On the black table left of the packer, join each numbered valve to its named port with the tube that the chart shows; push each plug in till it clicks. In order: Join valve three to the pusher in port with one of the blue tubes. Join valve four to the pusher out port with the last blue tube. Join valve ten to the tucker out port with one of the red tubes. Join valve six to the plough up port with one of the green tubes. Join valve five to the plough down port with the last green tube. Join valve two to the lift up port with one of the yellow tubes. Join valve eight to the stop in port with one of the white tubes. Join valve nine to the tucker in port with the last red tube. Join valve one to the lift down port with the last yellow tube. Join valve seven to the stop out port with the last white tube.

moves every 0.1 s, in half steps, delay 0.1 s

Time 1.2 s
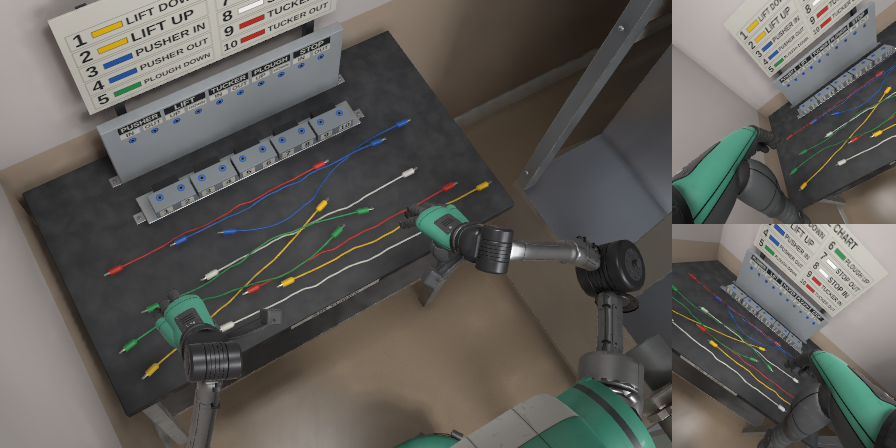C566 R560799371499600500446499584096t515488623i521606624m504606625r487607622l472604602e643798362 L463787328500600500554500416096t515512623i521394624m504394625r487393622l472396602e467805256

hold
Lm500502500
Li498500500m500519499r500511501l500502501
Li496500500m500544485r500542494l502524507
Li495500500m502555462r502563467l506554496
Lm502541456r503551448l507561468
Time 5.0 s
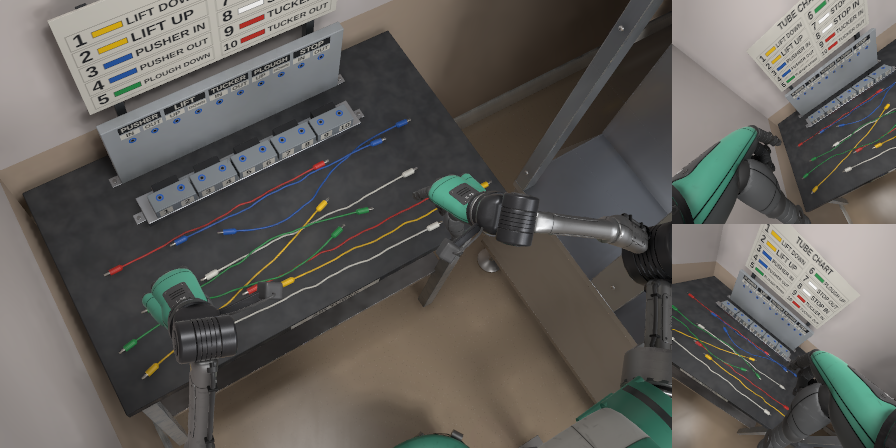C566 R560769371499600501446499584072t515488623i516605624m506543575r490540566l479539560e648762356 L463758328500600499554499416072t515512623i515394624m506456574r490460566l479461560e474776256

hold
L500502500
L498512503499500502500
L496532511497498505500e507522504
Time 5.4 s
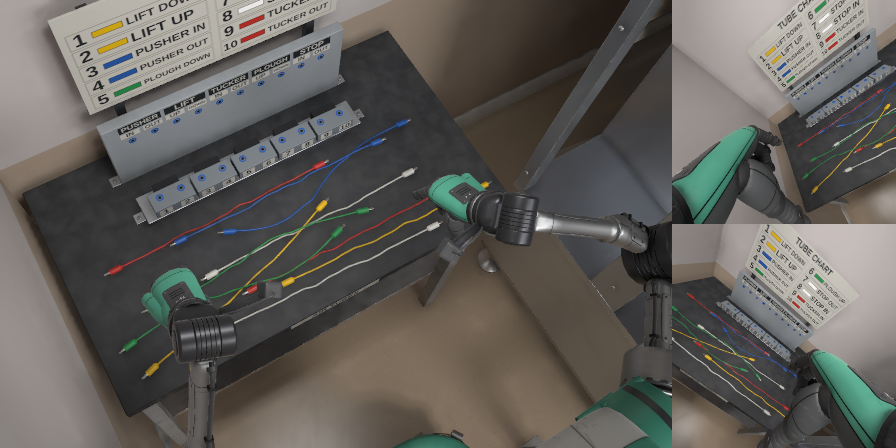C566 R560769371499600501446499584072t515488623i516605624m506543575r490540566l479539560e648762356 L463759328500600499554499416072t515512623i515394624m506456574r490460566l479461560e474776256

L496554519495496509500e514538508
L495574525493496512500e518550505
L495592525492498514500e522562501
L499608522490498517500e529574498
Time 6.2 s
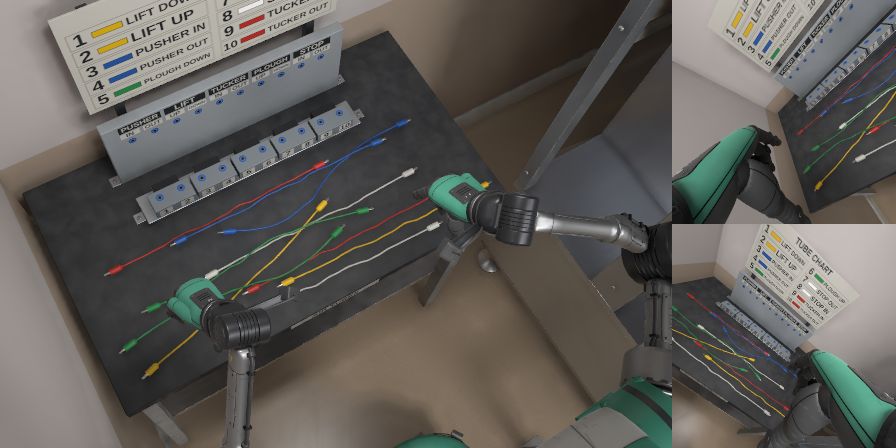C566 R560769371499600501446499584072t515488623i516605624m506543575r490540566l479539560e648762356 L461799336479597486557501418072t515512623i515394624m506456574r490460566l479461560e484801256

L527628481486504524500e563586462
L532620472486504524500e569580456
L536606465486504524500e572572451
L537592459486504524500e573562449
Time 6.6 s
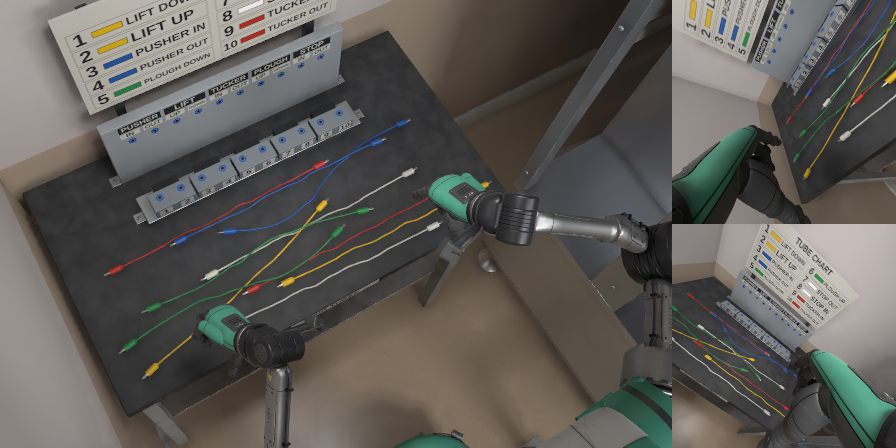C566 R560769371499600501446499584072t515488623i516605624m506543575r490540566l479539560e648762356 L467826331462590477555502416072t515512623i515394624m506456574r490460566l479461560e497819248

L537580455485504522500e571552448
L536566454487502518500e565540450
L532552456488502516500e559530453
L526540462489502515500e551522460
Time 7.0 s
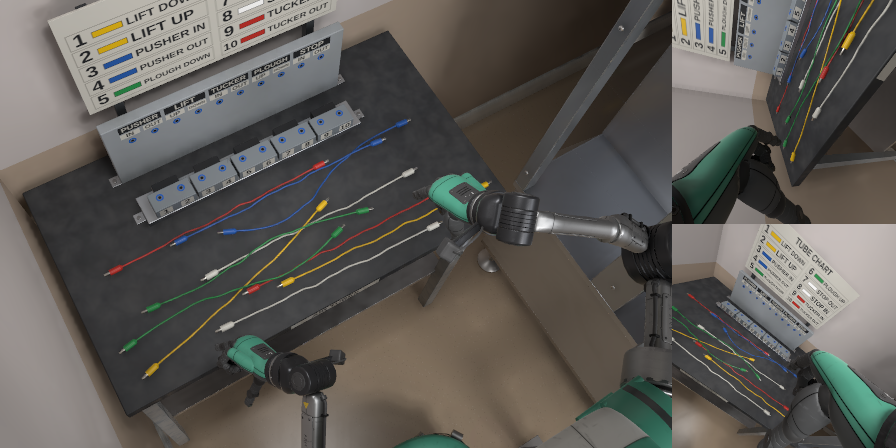C566 R560769371499600501446499584072t515488623i516605624m506543575r490540566l479539560e648762356 L475843320447579470552502414072t515512623i515394624m506456574r490460566l479461560e516832234

L522530469491502511500e541516468
L516520477493502508500e529510477
L510510487e517506487
L503504495
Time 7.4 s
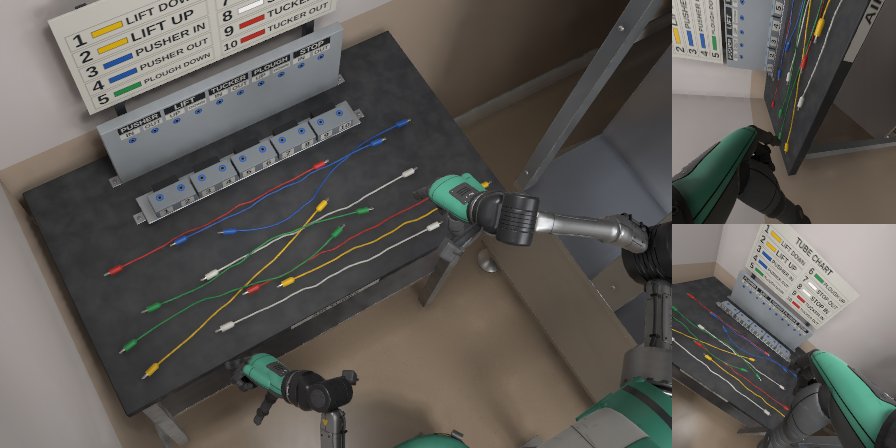C566 R560769371499600501446499584072t515488623i516605624m506543575r490540566l479539560e648762356 L478847315442574467550501414072t515512623i515394624m506456574r490460566l479461560e522835229

hold
hold
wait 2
R495502497496500502500
R488504493492500507500
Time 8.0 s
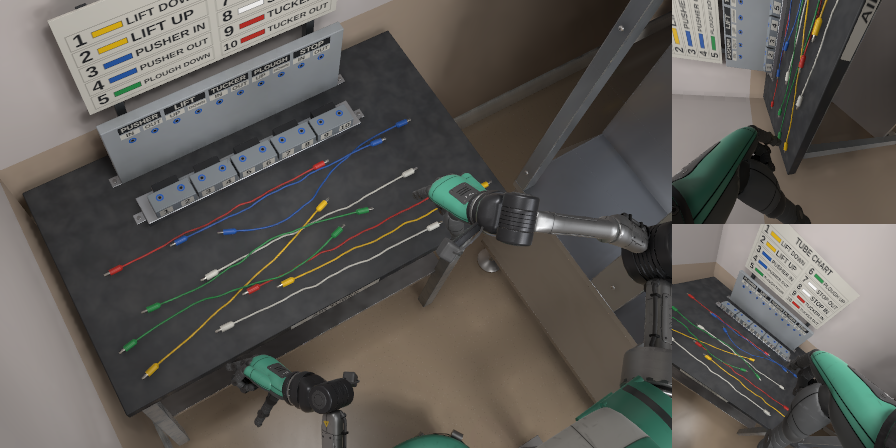C566 R559769371499600500446499584072t515488623i516605624m506543575r490540566l479539560e648762356 L478848314442574467550501414072t515512623i515394624m506456574r490460566l479461560e522835229

R478508485489502512500
R468512479483502518500
R460514473477502524500
R454516467471504527500
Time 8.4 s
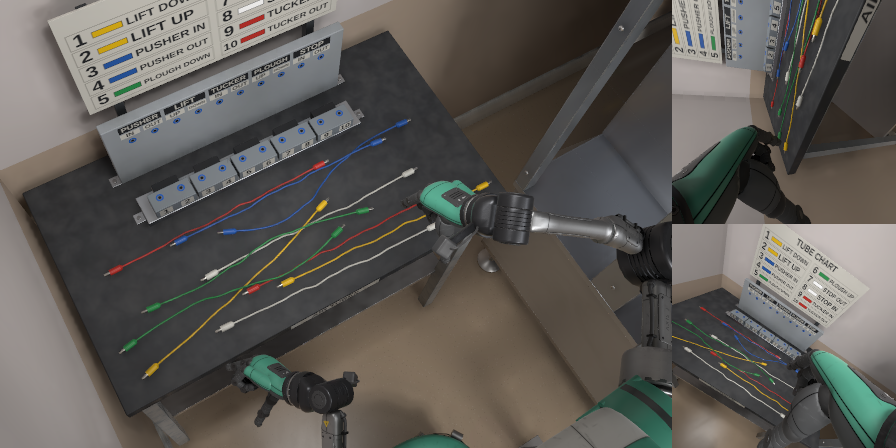C566 R553771367489599490447502585072t515488623i515605624m506543575r490540566l479539560e647764356 L478848314442574467550500414072t515512623i515394624m506456574r490460566l479461560e522835229

R447514460463506532500
R443510454454508536500e489544499
R441506450446512538500e486552497
R440498447438514540500
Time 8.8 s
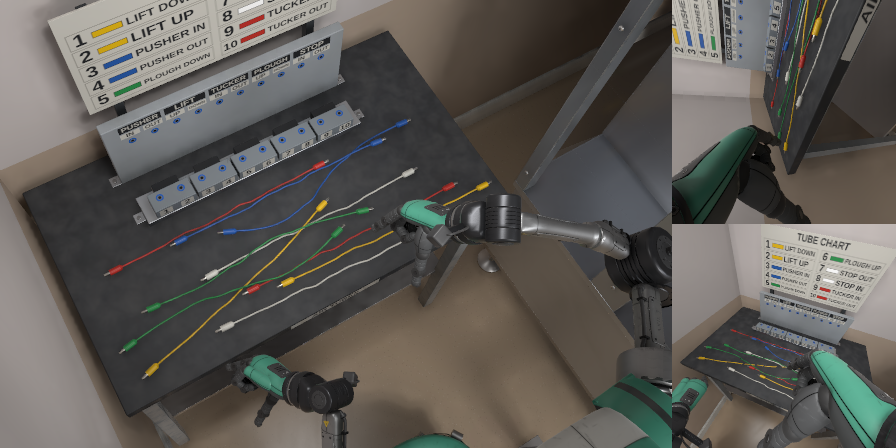C566 R541773357464586463449515585072t515488623i515605624m506543575r490540566l479539560e645771356 L478848314442574467550500414072t515512623i515394624m506456574r490460566l479461560e522835229

R442488448430516543500
R446478453418520543500
R453470462407522541500
R461462475398524541500e494576474
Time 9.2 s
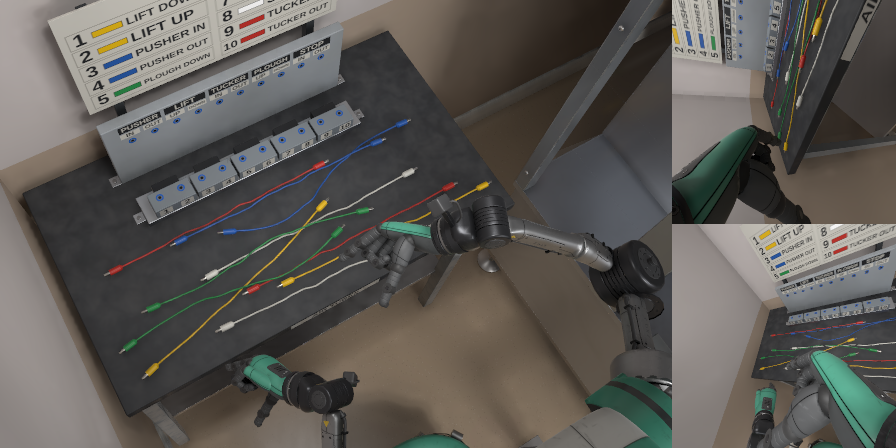C566 R526767344434531431450550570072t515488623i515605624m506543575r490540566l479539560e643787353 L478848314442574467550500414072t515512623i515394624m506456574r490460566l479461560e522835229

R470458492388524539500
R481460510376522535500
R490470526367520532500e496584451
R497484537360516528500e493586440
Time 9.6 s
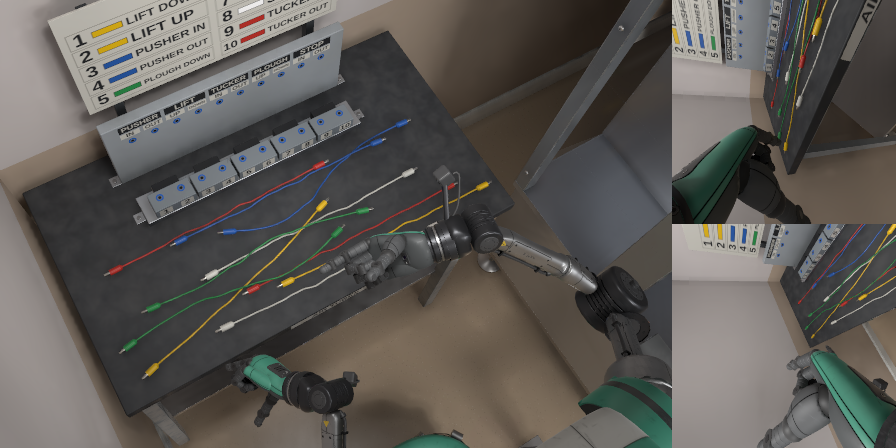C566 R521756346426454452440578517072t515488623i515606624m506543575r490540566l479539560e641804345 L478848314442574467550500414072t515512623i515394624m506456574r490460566l479461560e522835229

R503504548354508525500e490584432
R507524552351502523500e490582425
R510548554348496524500e489580415
R515568555348494528500e487574405
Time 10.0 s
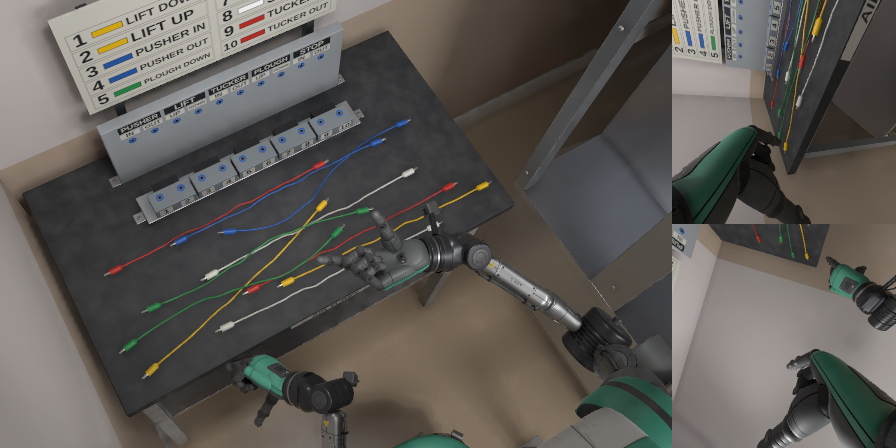C566 R522758359434427516430552451072t515488623i515606624m506543575r490540566l479539560e640817334 L478848314442574467550500414072t515512623i515394624m506456574r490460566l479461560e522835229

R519586555347492530500e488566396
R526606552346492536500e488558387
R538626554343498544500e492548380
R554648559345512550500
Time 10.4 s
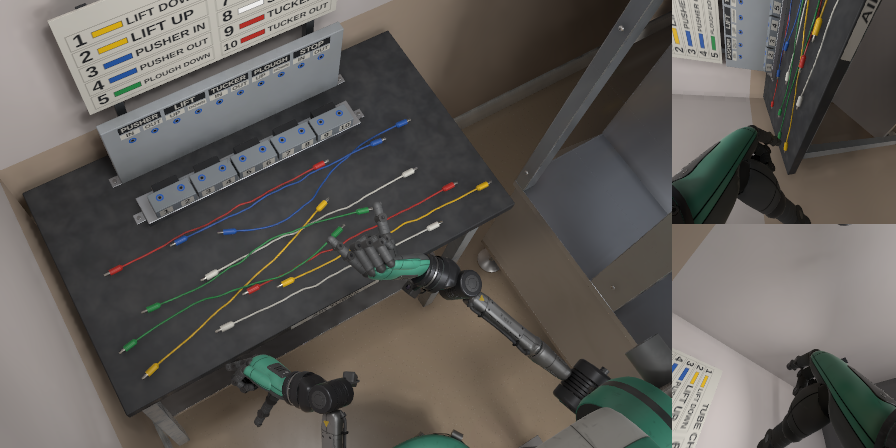C566 R529783376445481581435448444072t515488623i515606624m506543575r490540566l479539560e638833307 L478847314442574467550500414072t515512623i515394624m506456574r490460566l479461560e522835229

R563650559366530545500
R566634554398542529500e496514431
R566610547427548507500e502504469
R563590538448546491500e502500492
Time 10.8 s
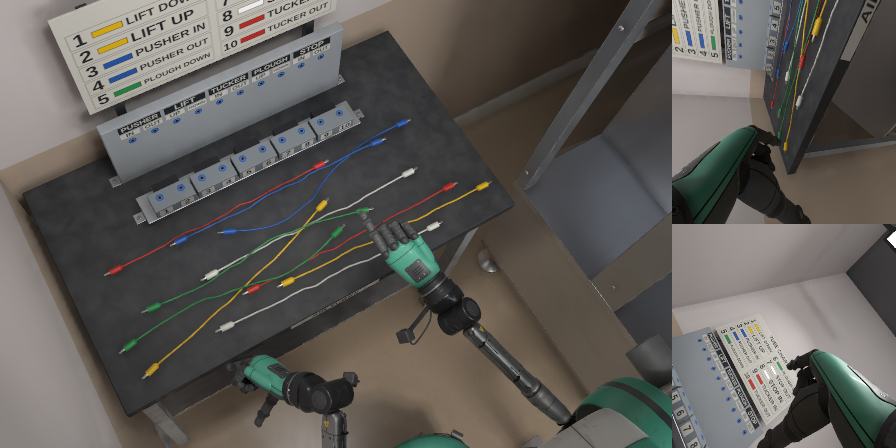C566 R542812387462535585448415512072t515488623i515606624m506543575r490540566l479539560e638836293 L478848314442574467550500414072t515512623i515394624m506456574r490460566l479461560e522835229

R561576530462542478500e500500504
R561564523468540470500e501498514
R560554516471534465500e501498522
R560548509472530464500e501496523
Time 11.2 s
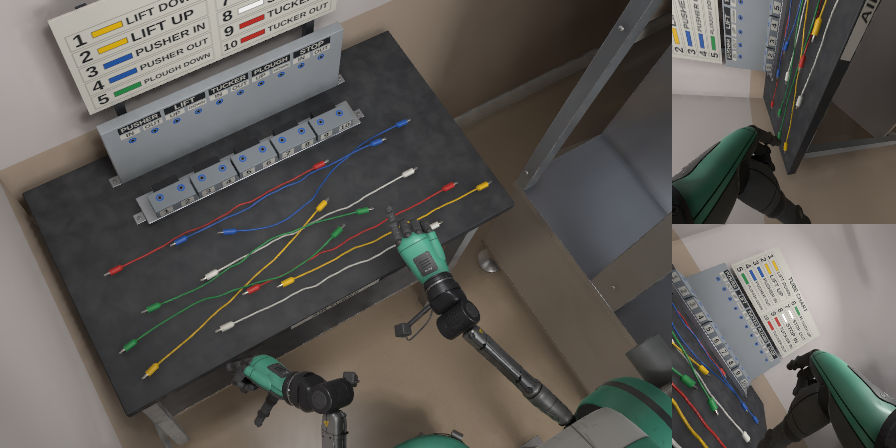C566 R558831393499565576445436554072t515488623i515606624m506543575r490540566l479539560e639836294 L478847314442574467550501414072t515512623i515394624m506456574r490460566l479461560e522835229

R557544500474526465500e501496523
R552538493474522465500e500496521
R550534489475520467500e500496521
R547528486476518470500e500496521
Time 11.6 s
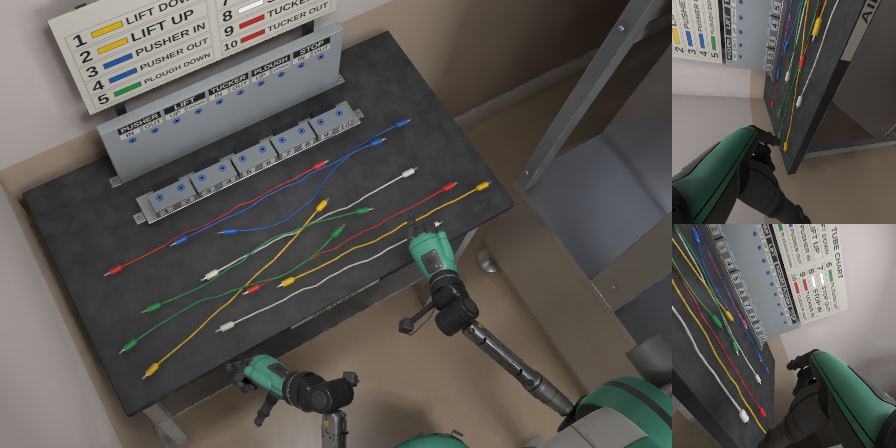C566 R570840392526574562443460572072t515488623i515606624m506543575r490540566l479539560e639835297 L478847314442574467550501414072t515512623i515394624m506456574r490460566l479461560e522835229

R545524482476514473500e500496516
R539520481479512476500e501498514
R534516480480510479500e499498513
R531512483483510481500e498498512
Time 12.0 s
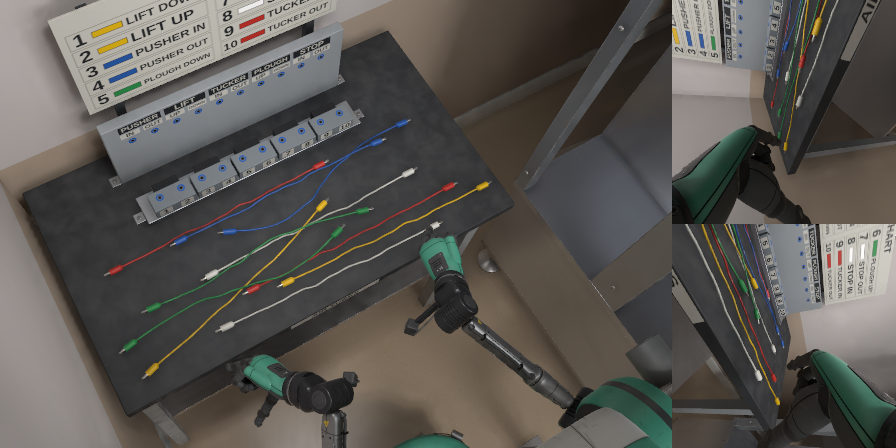C566 R580845388546576546445483582072t515488623i515606624m506543575r490540566l479539560e640835301 L478848314442574467550500414072t515512623i515394624m506456574r490460566l479461560e522835229

R524508486486508485500e499496511
R519506488488506489500e500498509
R513504489492504491500
R508502493494502494500
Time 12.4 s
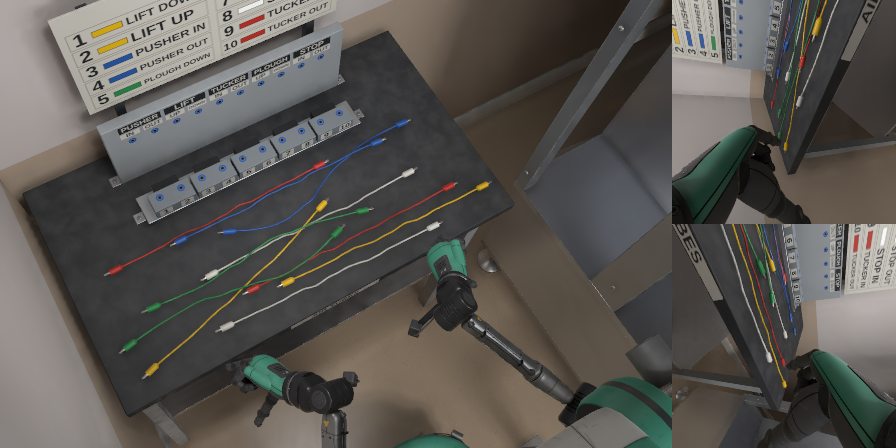C566 R585847384556575535449498586072t515488623i515606624m506543575r490540566l479539560e640834303 L478848314442574467550500414072t515512623i515394624m506456574r490460566l479461560e522835229

hold
hold
hold
B501500500
B505500500
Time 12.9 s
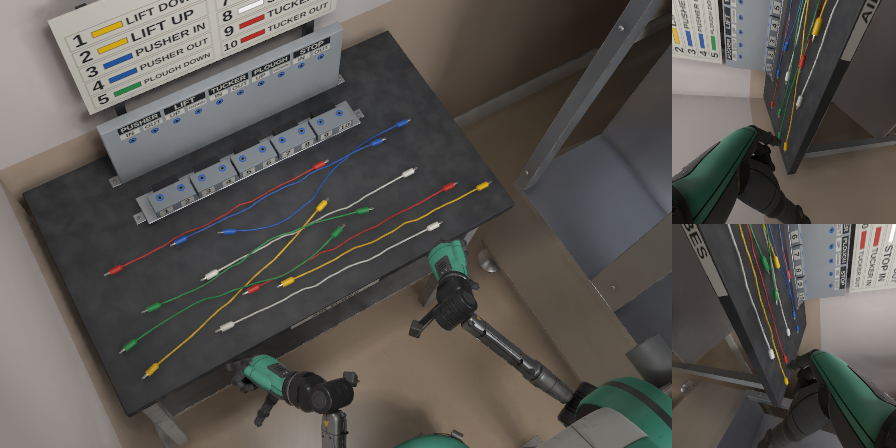C566 R586847384557575534449499586072t515488623i515606624m506543575r490540566l479539560e640834303 L478847314442574467550501414072t515512623i515394624m506456574r490460566l479461560e522835229

R500500500 B511499499
B516499499
B521498498
B525498498
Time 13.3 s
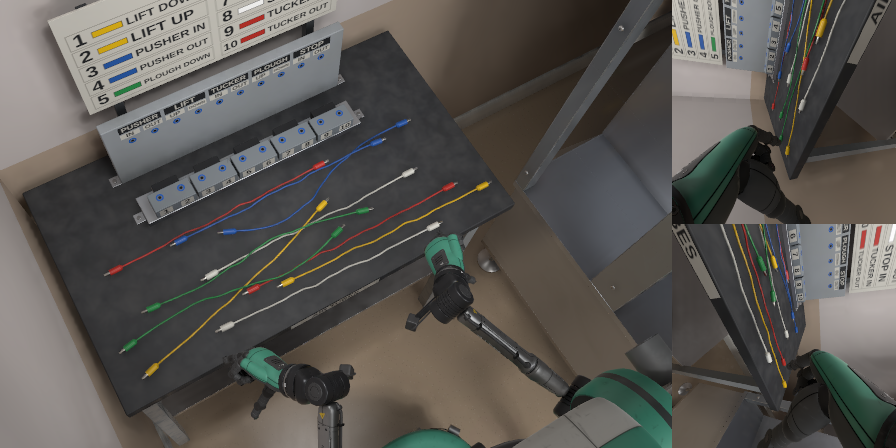C566 R583847389557575534449499586072t515488623i515606624m506543575r490540566l479539560e637834309 L475847320442574467550501413072t515512623i515394624m506456574r490460566l479461560e519835235

B530498498
B534498497
B537497497
B539497497
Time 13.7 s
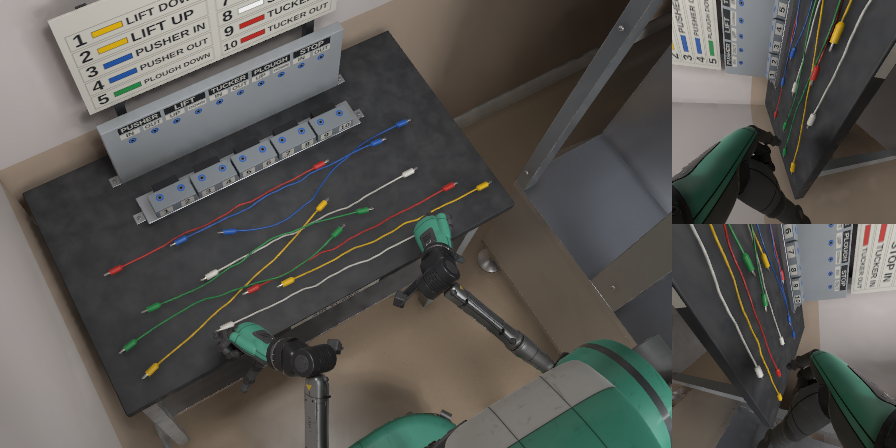C566 R578847400557575534450499587072t515488623i515606624m506543575r490540566l479539560e632834317 L470847332442574467550501413072t515512623i515394624m506456574r490460566l479461560e514835244

B542497497
B544497497
B544497497
B544497497
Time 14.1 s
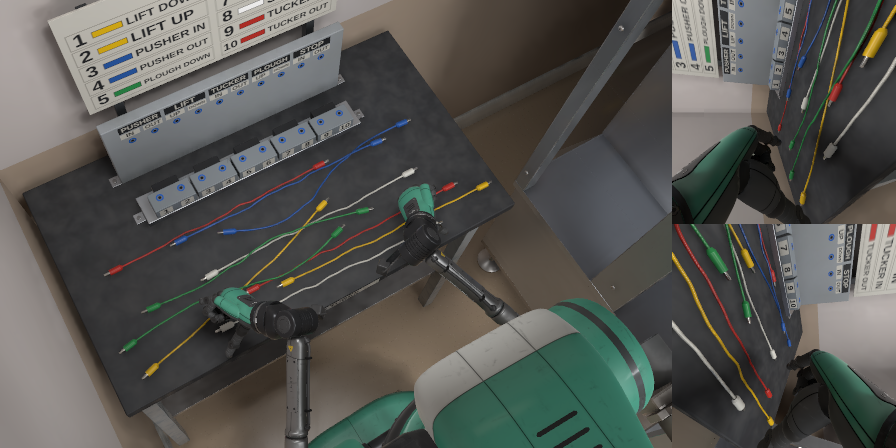C566 R571847416558575533451499587072t515488623i515606624m506543575r490540566l479539560e624834333 L462847349441574468549501413072t515512623i515394624m506456574r490460566l479461560e506835261

B544496496
B544496496
B542497497
B539498497
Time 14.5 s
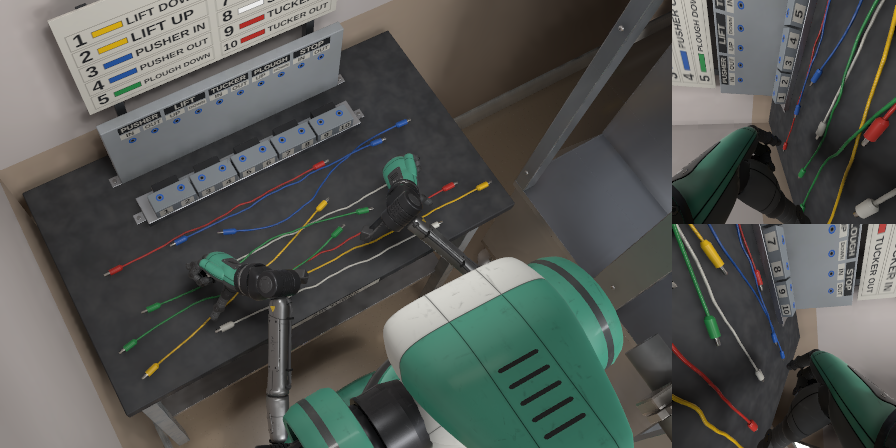C566 R563847436558575532452499588072t515488623i515606624m506543575r490540566l479539560e614834353 L453848370441574468548500412072t515512623i515394624m506456574r490460566l479461560e495835282

B536498497
B533498498
B529498498
B524498498
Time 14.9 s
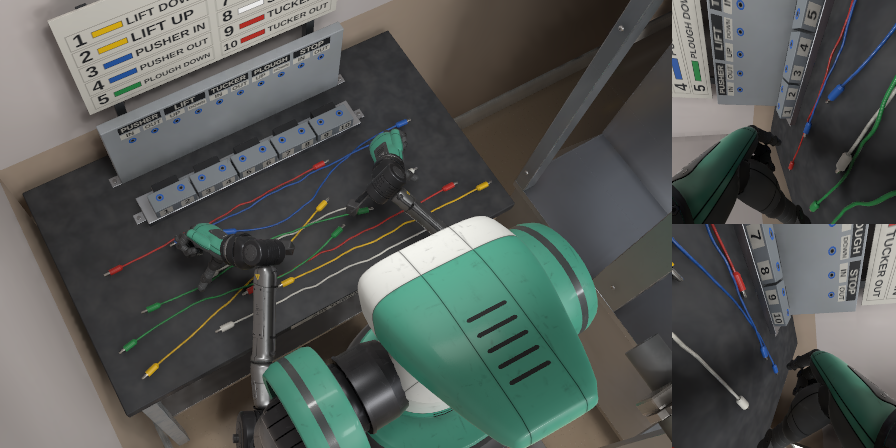C566 R558847447558575532452500588072t515488623i515606624m506543575r490540566l479539560e609834363 L447848382441574469547500412072t515512623i515394624m506456574r490460566l479461560e489835293

B520498499
B515499499
B509499499
hold
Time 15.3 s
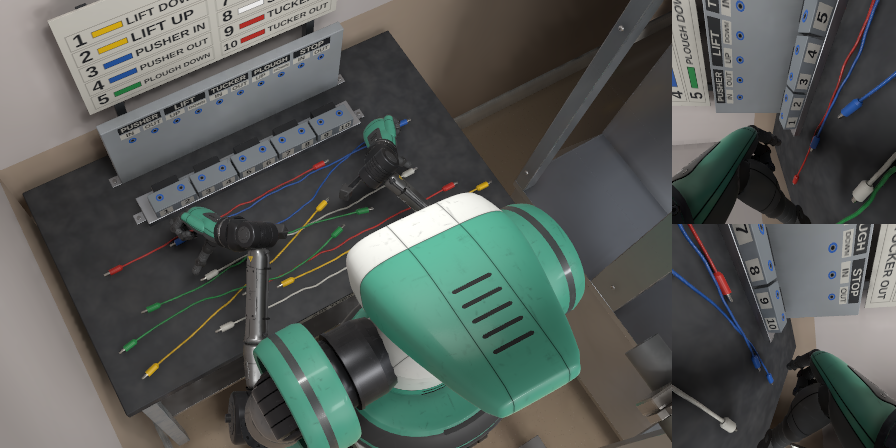C566 R555847455559575532453500588072t515488623i515606624m506543575r490540566l479539560e605834371 L444848390441574469547500412072t515512623i515394624m506456574r490460566l479461560e485835302

hold
hold
hold
hold
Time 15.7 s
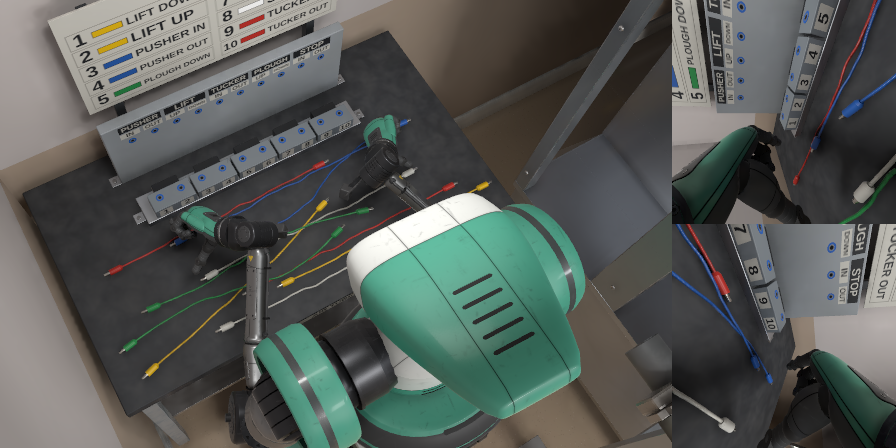C566 R555847454558575532453499588072t515488623i515606624m506543575r490540566l479539560e605834371 L445847389441574469547501412072t515512623i515394624m506456574r490460566l479461560e485835302

E500501
E503515
E507539
E511560
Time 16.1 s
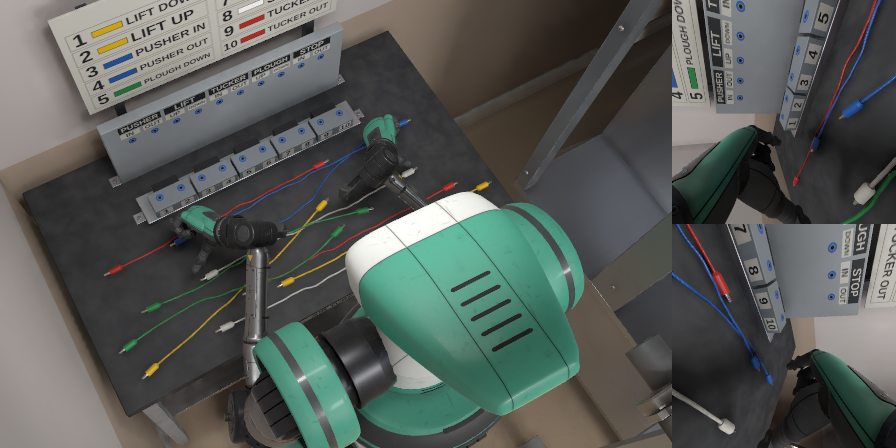C566 R555847454558575532453499588072t515488623i515606624m506543575r490540566l479539560e605834371 L444848390441574469547500412072t515512623i515394624m506456574r490460566l479461560e485835302

E511563
E508545
hold
hold
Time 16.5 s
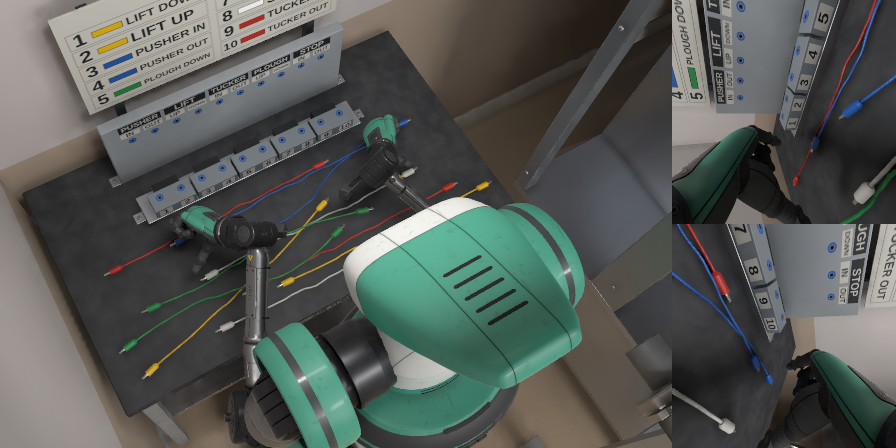C566 R555847454558575532453499588072t515488623i515606624m506543575r490540566l479539560e605834371 L444848390441574469547500412072t515512623i515394624m506456574r490460566l479461560e485835302

hold
hold
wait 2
R498502503t500503501i500498501 L498502503t500497501i500502501e492498502
R497504505t500508501i500492501 L497504505t500492501i500508501e485496503
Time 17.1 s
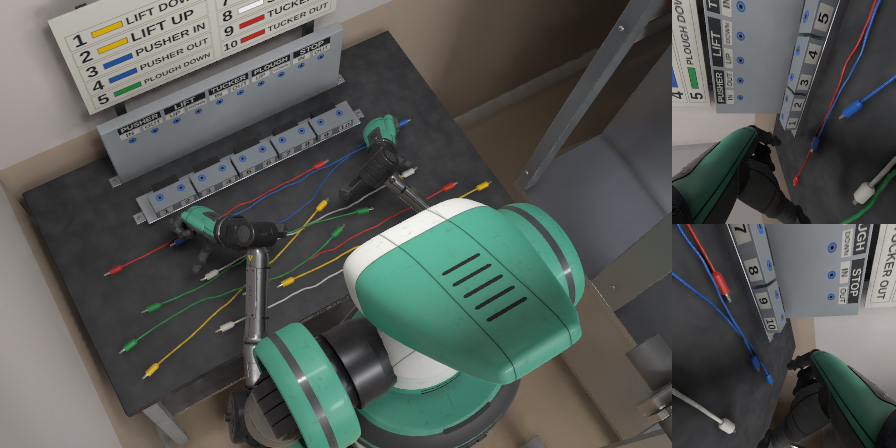C566 R555847454558575532453499588072t515488623i515606624m506543575r490540566l479539560e605834371 L444848390441574469547501412072t515512623i515394624m506456574r490460566l479461560e485835302

R496506507t500511501i500488501 L496506507t500489501i500512501e488496505
R493506508t500512500i500489500 L496506507t500488500i500511500
R493506508t500510497i500493498 L495506509t500490497i500507498
R495506509t500510491i500492490 L495508509t500490491i500508490
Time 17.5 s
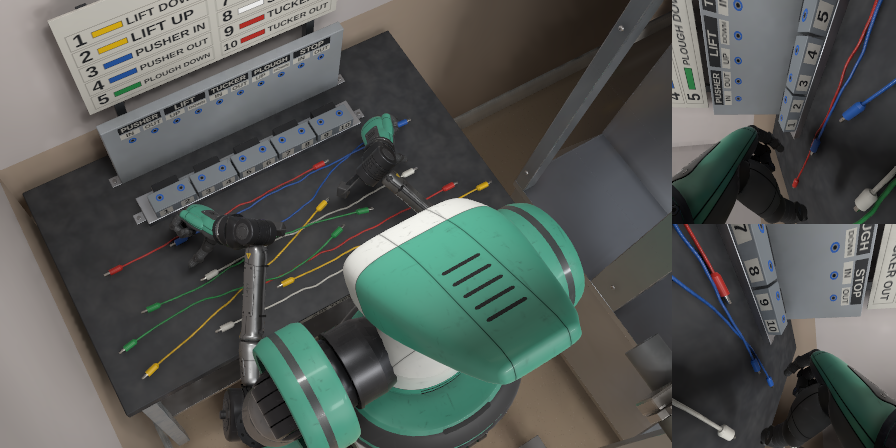C566 R554849456559575532453500588049t515503624i516591625m506543575r490540566l479539560e604834372 L443849392441574469547500412050t515497624i516409625m506456574r490460566l479461560e483834303

R494506510t500513483i500488483 L495508509t500487483i500512483e492498507
R493508512i501489484 L494508510i501511484e485496505
R493510512502500501500t501511490i501490491 L492510509t501489490i501510491e488496505
R491510511t501511497i501490498 L492512509502500501500t501489497i501510498
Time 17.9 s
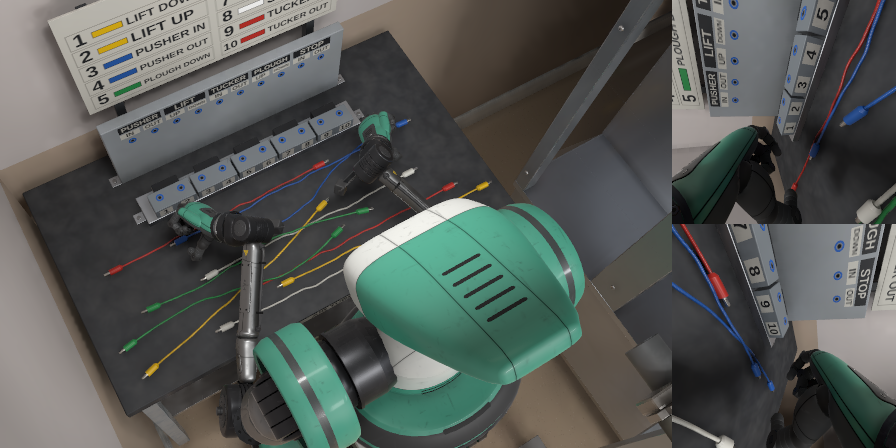C566 R553850458559575532453499588030t516515608i516577608m506543575r490540566l479539560e603834373 L442851393441574469547500412030t516485608i516423608m506456574r490460566l479461560e481834304

R492510509503500502500t501511499i501488500 L494512510t501489499i501512500
R494510510t501509500i501495500 L494510510t501491500i501505500
R494510510503500502500t501506500i501495500 L494510510502500501500t501494500i501505500
R494510510503500502500t500499499i501495498m500500499r500501499l500500499 L494512510t500501499i501505498m500500499r500499499l500500499
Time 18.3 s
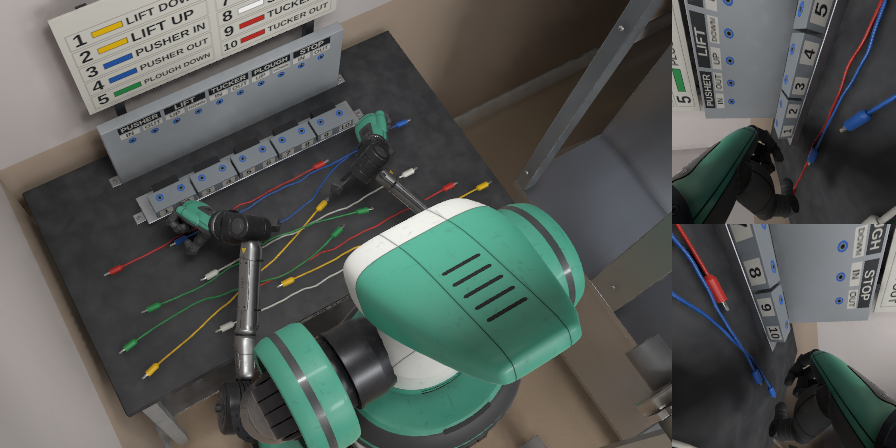C566 R551853461558575533453497588011t517529607i518567608m506543575r490540566l479539560e602834374 L440854396440574469547502412012t517471607i518433608m506456574r490460566l479461560e480833306

R494510510t500495500i500498500m501500500r500501500 L495512509502500501500t500505500i500502500m500500501r500499500
R494512510503500502500t500500499 L496510507502502501500t500500499m500500501
R495510509t500503500 L496510507502502501500t500497500m500500501
R496510507t500503500i500498500 L496512507502500501500t500497500i500502500
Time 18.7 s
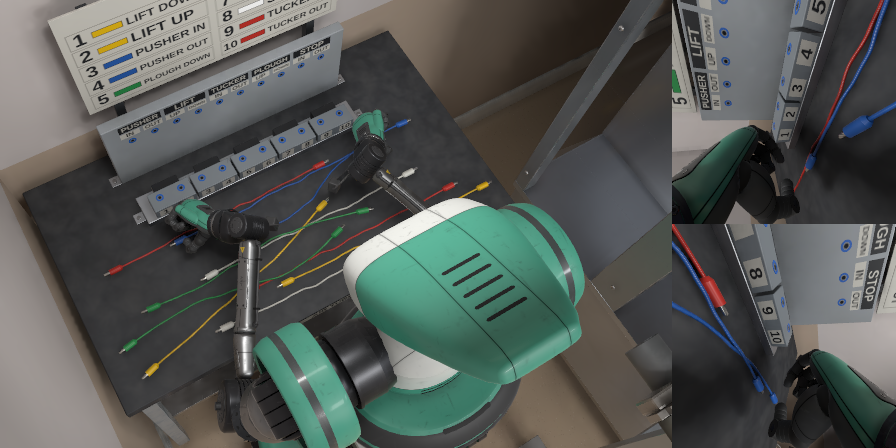C566 R549855463557575535453494588012t517527606i518564608m507543574r490541566l479539559e601834375 L439856398440574471546503411012t517473606i518436608m506457575r490459566l479461559e480833306

R496510507503500502500t501508497i502490496m499500498r500500498l500500499 L497510505t501492497i502510496m500500498r500500498l500500499
R496510507t500501500i500500499m499500500r500499500l500500501 L497510505502500501500t500499500i500501500m500500499r500501500l500500501
R497510505i499503501l500500501 L497510505i499497501m500500501l500500501
R498508503502498501500r500500501 L498510503502500501500m500500501r500500501l500500501
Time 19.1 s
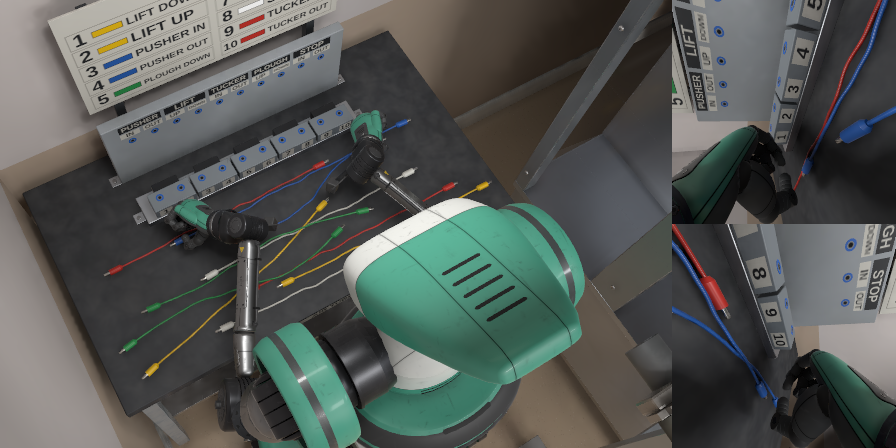C566 R548858465556575536453493588006t517531606i518562607m506543574r490540566l478539560e600834375 L438859399439574471547504412006t518469606i518438607m506457574r490460566l479461560e480833307

R498508503 L498508503
R498508503502500501500 L499508502
R499508502 L499508502
R499508502 L499508502
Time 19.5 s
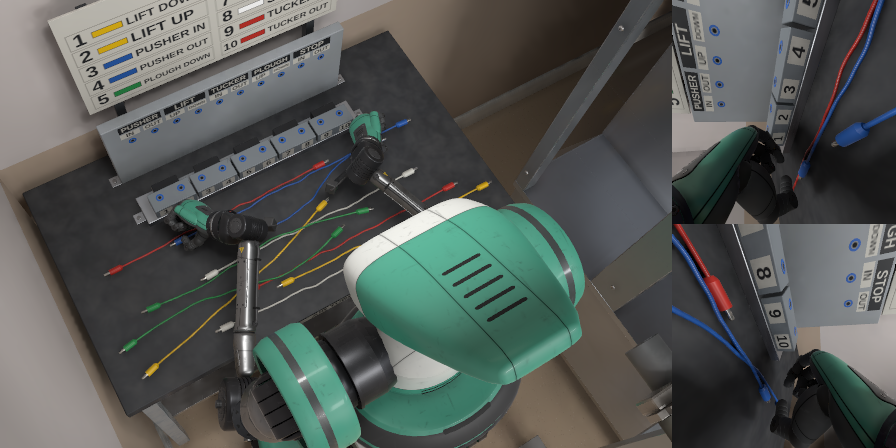C566 R548859465556575537453491588009t517530606i518564608m506543574r490540566l478539560e600834375 L438860400439574471547505412009t517470606i517436608m506457574r490460566l479461560e480833307

R499508502 L499506502
L500506500
R500502500
hold
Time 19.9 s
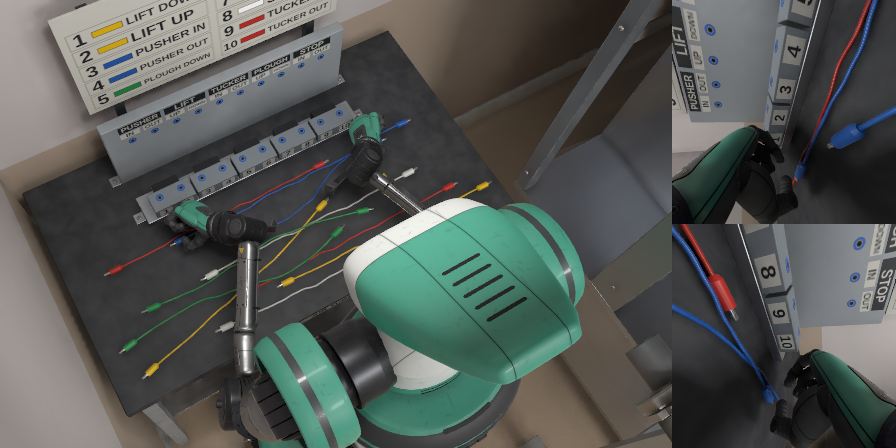C566 R548861466556574537453491588009t517530606i518564608m506543574r490540566l478539560e600834375 L438862400439574472547505412009t517470606i517436608m506457574r490460566l479461560e481833307

hold
hold
R497504501500488500500 L498504499498496499500
R496510500498474499500 L498508496497494498500
R498514499498470499500 L499512497495492497500e496496511
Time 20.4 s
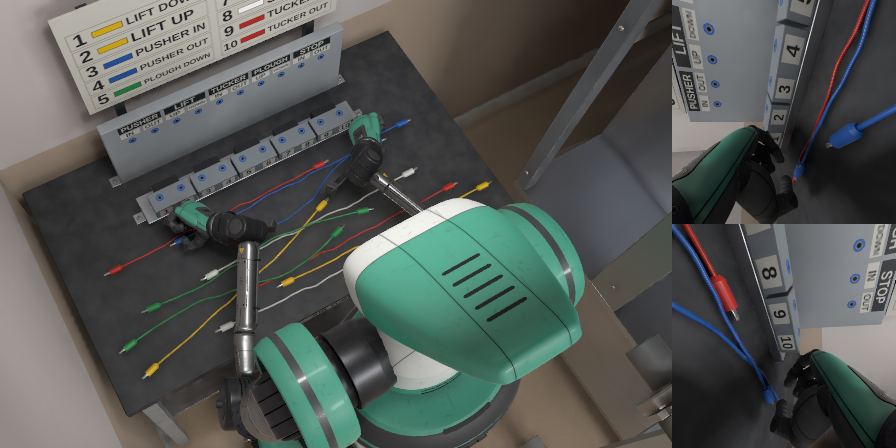C566 R547861466554575539450491586009t517530606i518564608m506543574r490540566l478539560e601834375 L438862400439574471548504412009t517470606i517436608m506457574r490460566l479461560e481833308

R501518498497474501500 L500516500495492497500e490496513
R504520498499484502500 L500520500497496498500e493498508
R504520498 L502522497
R507514492 L507514488
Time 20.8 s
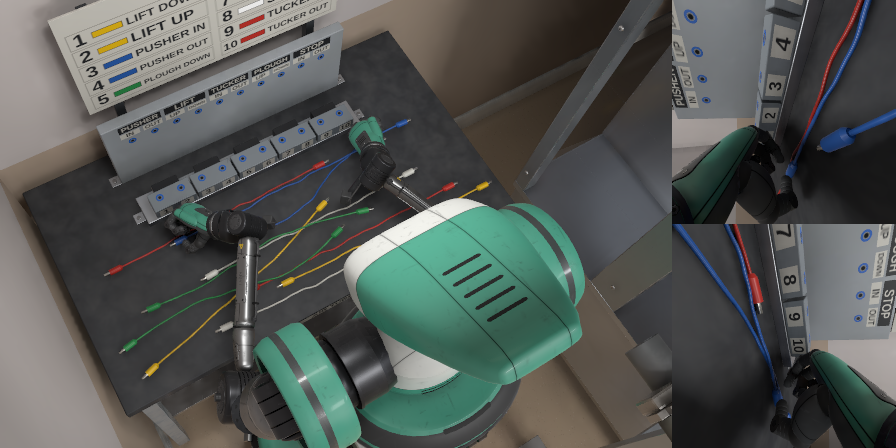C566 R547865466547575547435493576009t517530606i518564608m506543574r490540566l478539560e609833374 L438866399442574465552500415009t517470606i517436608m506457574r490460566l479461560e480833310

R510510487 L511508481
R510506487 L511506481
R508504491 L509506484
R506504494
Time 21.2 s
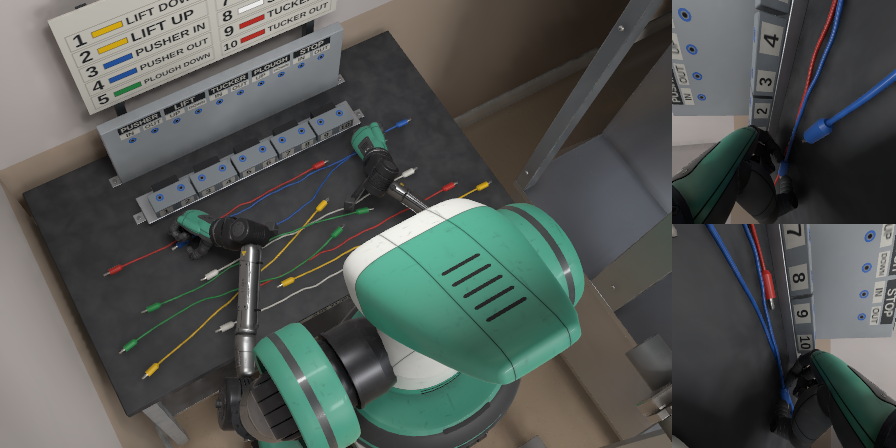C566 R549867464546575548435492576009t517530606i517565608m506543574r490540566l478539560e611833372 L440868396442574466552501414010t517470606i517435608m506457574r490460566l479461560e481834307

R503504499498500499500 Li500502499
R500504500
Rt500502500i500496499 Lt500498500i500504499
Rt501505500i501495500 Lt500495500i500505500
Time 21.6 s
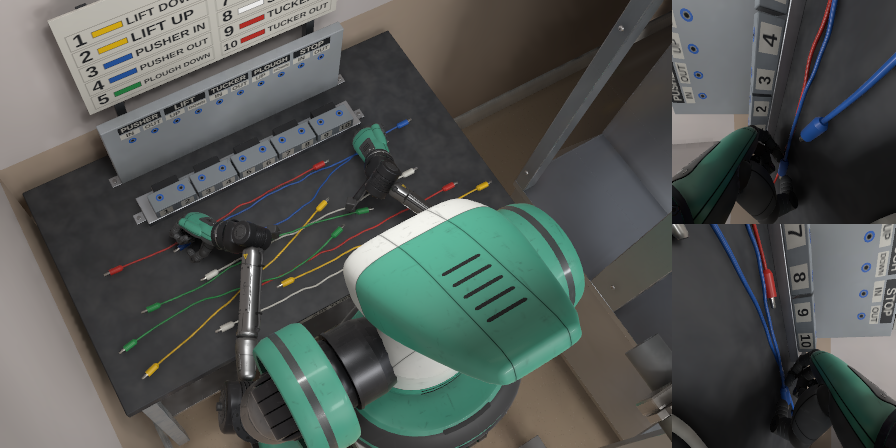C566 R549867463546575548435492576009t517530606i517565608m506543574r490540566l478539560e612833372 L440868395442574466552501414010t517470606i517434608m506457574r490460566l479461560e481834306

L501504498t500496500
Ri501495500 Li500505500
Rt500501500i500499499 Lt500499500i501505500
Ri500500499 Lt500499500i501505500
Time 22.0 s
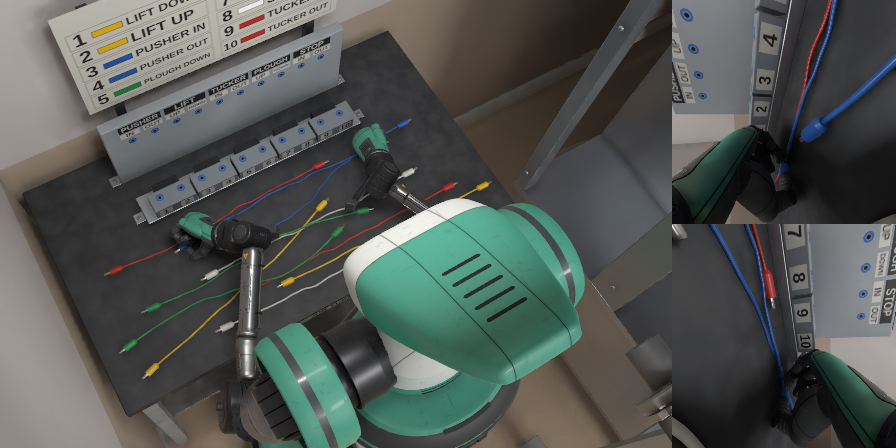C566 R549867464546575548435492576003t518535606i518563609m506543574r490540566l478539560e611833372 L440868395442574466552501414004t517466606i518437608m506457574r490460566l479461560e481834306

Rt499501500 Lt500498500i500500499
Rt500502500 Lt500498500i500500499
Lt500498500
Rt500502500 Lt500498500
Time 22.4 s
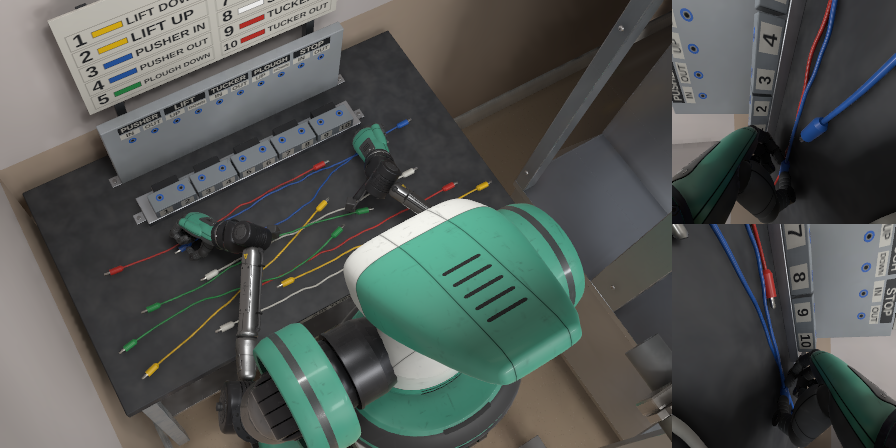C566 R549867463546575548435492576003t517536606i518564608m506543574r490540566l478539560e612833372 L440868395442574466552501414002t517464606i518438608m506457574r490460566l479461560e481834306

Lt500498500i500500501
Lt501498498i501504498r500500499l500500499
Lt502489493i503513494m500500497r500500497l500500498
Rt500497500 Lt503482487i504520488l501500497
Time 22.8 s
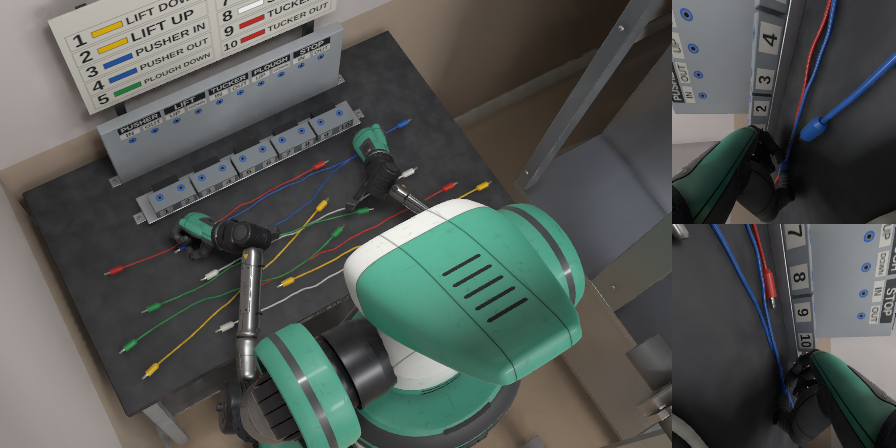C566 R549867463546575548435492576002t518537606i518564608m506543574r490540566l478539560e612833372 L440868395442574466552501414001t517463606i518438608m506457574r490460566l479461560e481834306

Rt501505496i502491496m500500499r500500499l501500498 Lt503480486i504521487m500500497r500500497
Rt502514491i503483491m500500497r500500497l501500497 Lm500500497r500500497l501499497
Rt503521486i505478486 Lt503479485i504521486m500500497
Ri504480487m500500497r500500497l501500497 Lm500500497r500500497l500500498
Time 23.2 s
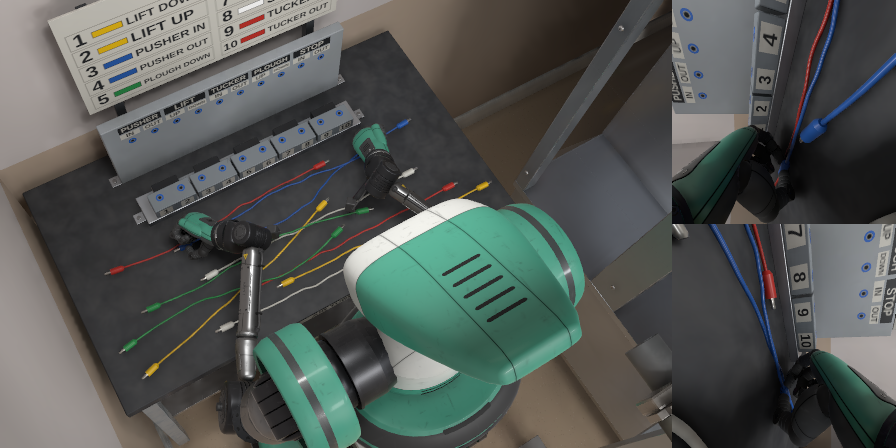C566 R549867463546575548435492576000t518537605i518562607m506543573r490540565l479539558e612833372 L440868395442574466552501414000t517462606i518439607m506457570r491460562l479461556e481834306

R501502498m500500497r500500497 Lm500500497r500500497l500500498
R499496497m500500497l501501498 L503498499
R497488498t503521485i504479487m500500497r500500497l500500498 L504490500i505522486m500500497r499499497l500499498
R492480498m500500497l500500498 L505478503
